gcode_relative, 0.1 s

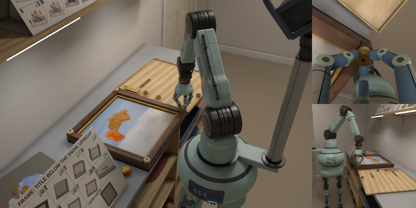R -390 -278 81, -1 2 -100, -3 100 2, 21, tips 0 -19 146, 16 9 145, -16 8 146. Base. Camera 953 181 1110, -74 -34 -59, -43 90 1

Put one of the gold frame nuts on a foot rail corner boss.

G91 G1 X0.2 Y-1.1 Z0.0 A0.0 B0.3 C-12.5 S5.7
